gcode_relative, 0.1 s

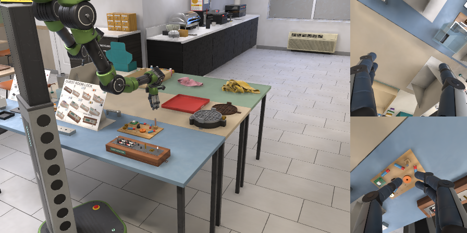R 567 -12 173, 0 0 -100, -12 -99 0, 26, tips 0 -22 145, 12 21 147, -12 21 147. L 464 680 335, 0 0 -100, -74 67 0, 126, tips 0 75 145, 12 -74 147, -12 -74 147. Base. Camera -400 -1577 902, 54 74 -40, 80 -59 -2

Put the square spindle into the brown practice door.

T1 G91 G1 X0.0 Y0.5 Z-5.5 A0.0 B0.0 C0.0 S25.9
T2 G91 G1 X0.4 Y-0.1 Z-0.1
